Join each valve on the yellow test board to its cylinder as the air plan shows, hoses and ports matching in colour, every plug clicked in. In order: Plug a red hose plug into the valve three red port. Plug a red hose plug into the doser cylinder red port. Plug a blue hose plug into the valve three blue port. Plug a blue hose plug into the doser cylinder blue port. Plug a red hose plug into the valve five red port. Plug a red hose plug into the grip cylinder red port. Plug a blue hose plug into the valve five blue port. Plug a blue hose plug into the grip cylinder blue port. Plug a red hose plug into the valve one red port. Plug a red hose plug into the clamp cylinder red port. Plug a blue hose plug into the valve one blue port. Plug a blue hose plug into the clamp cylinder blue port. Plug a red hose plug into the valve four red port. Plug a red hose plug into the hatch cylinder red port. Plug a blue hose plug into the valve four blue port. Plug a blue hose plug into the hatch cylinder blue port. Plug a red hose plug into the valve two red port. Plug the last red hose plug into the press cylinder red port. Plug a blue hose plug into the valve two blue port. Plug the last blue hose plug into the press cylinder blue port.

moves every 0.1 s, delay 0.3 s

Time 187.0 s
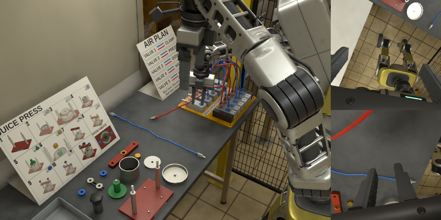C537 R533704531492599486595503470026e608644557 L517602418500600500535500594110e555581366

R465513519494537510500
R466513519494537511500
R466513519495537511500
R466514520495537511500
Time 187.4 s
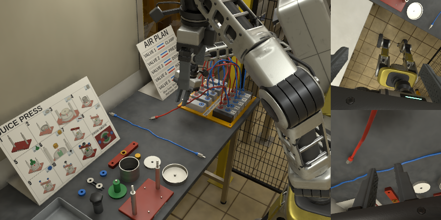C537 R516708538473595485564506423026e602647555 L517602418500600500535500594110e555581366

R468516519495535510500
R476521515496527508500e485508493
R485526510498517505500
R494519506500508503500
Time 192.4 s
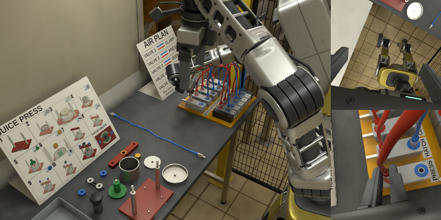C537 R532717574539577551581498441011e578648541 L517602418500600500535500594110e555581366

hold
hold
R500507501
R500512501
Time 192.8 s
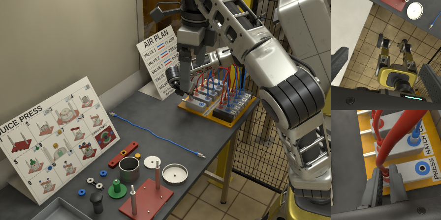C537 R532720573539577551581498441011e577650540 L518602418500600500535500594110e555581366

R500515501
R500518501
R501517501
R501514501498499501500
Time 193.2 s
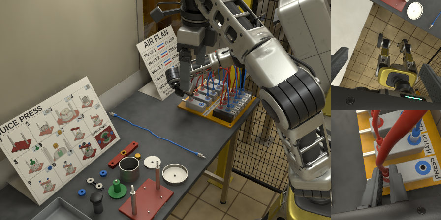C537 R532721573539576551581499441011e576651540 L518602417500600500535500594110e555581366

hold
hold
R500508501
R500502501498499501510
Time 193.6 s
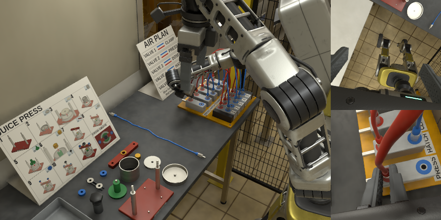C537 R532722573539576552581499441011e576652539 L518602417500600501535500594110e555581366

R500501501
R501500501499500500500
hold
R498498498
R490489489
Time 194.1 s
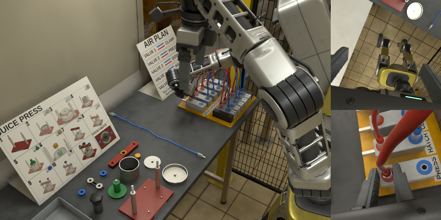C537 R532723574538577552581499442021e577651540 L517602418500600500535500594110e555581366

R482479477498500502500
R474474470491500507500e493482493 Le499500500
R471476468484500511500
R476483464476494510500
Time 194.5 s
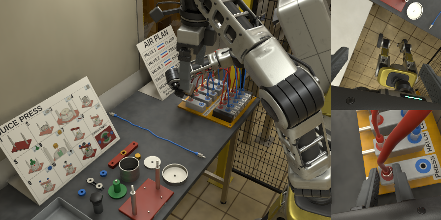C537 R531720572539577551581498442021e576650539 L517602418500600500535500594110e555581367

R486492460471487506500
R495500459470481502500
R502505460472477498500
R506508460473475496500
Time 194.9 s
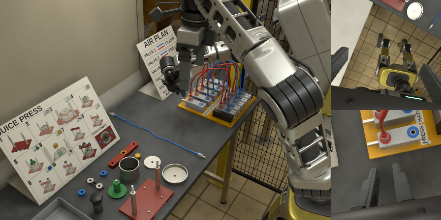C537 R519711557527591533583495445021e575644539 L517602418500600500535500594110e554581366

R508509460473475496500
R508508460473475495500
R508508461474475495500
R507508460474475496500
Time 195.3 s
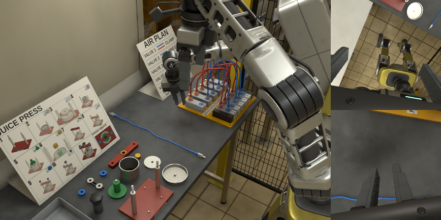C537 R519712540523597500596478481021e578646541 L517602418500600500535500594110e554581366

R507508460473475496500
R507508461473475495500
R507508461474475495500
R507509460474475496500
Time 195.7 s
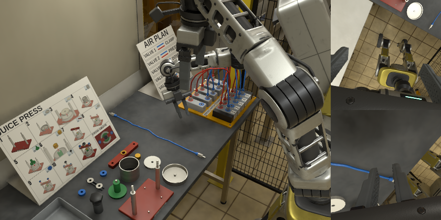C537 R522715522534590472592473528021e575653538 L517602418500600500535500594110e554581366

R507510463475476496500
R505512475483484497500
R503513488493492499500e489506475
R502513496497496500500e492502481
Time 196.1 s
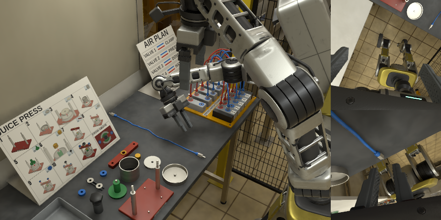C537 R525719505554572456572488568021e566663525 L517602418500600500535500594110e554581366

R501511497498498500500e491503479
R499507498499499500500e495503482
Re498501491
hold
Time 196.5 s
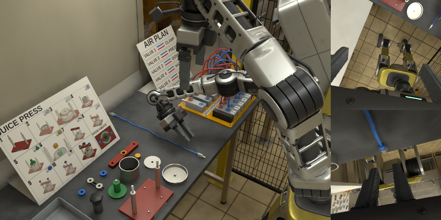C537 R527724497564562454559499581021e560667512 L517602418500600500535500594110e554581366

R501500500500500500500
hold
hold
R500502500
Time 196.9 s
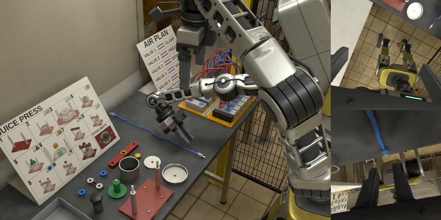C537 R527726497564562454558500581021e558668507 L517602418500600500535500594110e554581366

R506508496500499500500
R513514491
R516516490500499500500
R515516490500499500500
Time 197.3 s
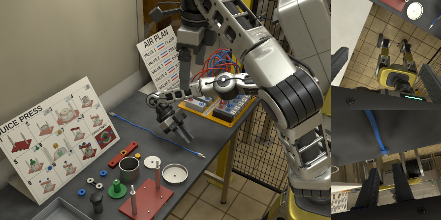C537 R527726497564562454558500581021e558668508 L517602418500600500535500594110e554581366

R511514492
R506512496
R503509499
R501506499
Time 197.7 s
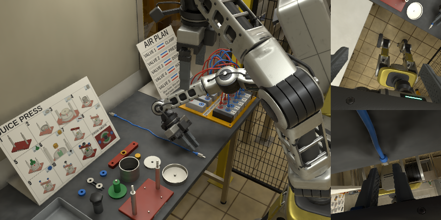C537 R533733493565562456557499582021e562666517 L517602418500600500535500594110e554581366

hold
hold
hold
R500500500500500500478
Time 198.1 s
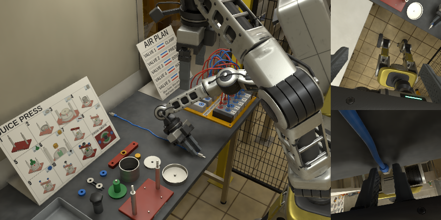C537 R535737491565562456557499582021e562667517 L517602418500600500535500594110e554581366

hold
hold
hold
hold
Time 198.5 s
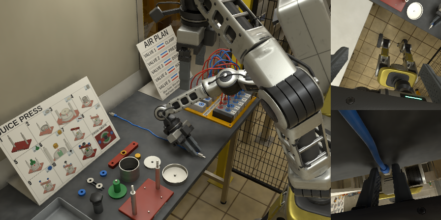C537 R535737491565562456557499582012e562668517 L517602418500600500535500594110e554581366

hold
R501486500500500501500
R502472501501500502500
R505468504504500506500
R509471504507500510500
R511471505509500513500
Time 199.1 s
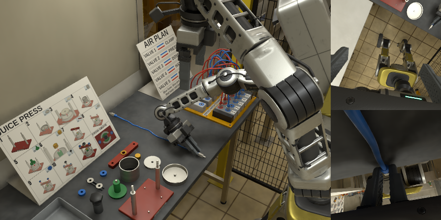C537 R535735491565562456557500582011e563666519 L517602418500600500535500594110e554581366

R514468506510500515500
R517466507512501518500e534450529
R521465510514501520500
R527465517516500522500
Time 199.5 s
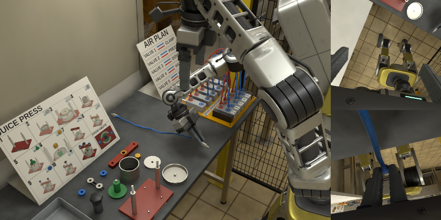C537 R538722493555575463557499582011e570648533 L517602418500600500535500594110e554581366

R532470525517500524500e561469527
R536481533517500523500e569497531
R538493541516500521500e575517529
R537502546514499519500e579533522
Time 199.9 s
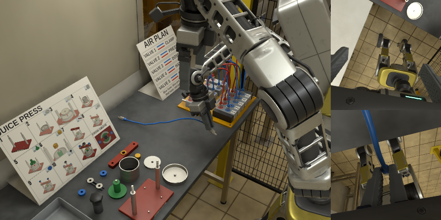C537 R547706498528594481558500582011e588627545 L517602418500600500535500594110e554581366

R536507546512499516500e584543513
R535510548508500510500e584547501
R533511549504500507500e582548486
R530512549504499510500e582541472
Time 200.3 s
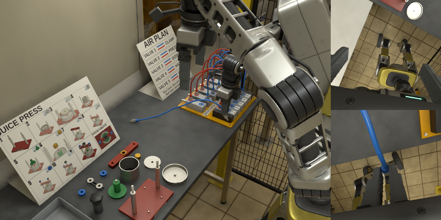C537 R563702515494600503558501582011e621632557 L517602418500600500535500594110e554581366

R526512548507498515500e579536458
R524513550512499518500
R517513547515501520500
R507513542517502515500e530515467
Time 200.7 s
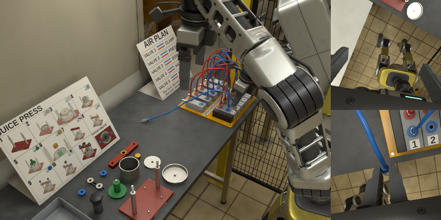C537 R576706536476597511557505582011e658652552 L517602418500600500535500594110e555581366

R495513534515503509500e506512490
R490516522509503504500e495506505
R492516511e491496511
R496511504
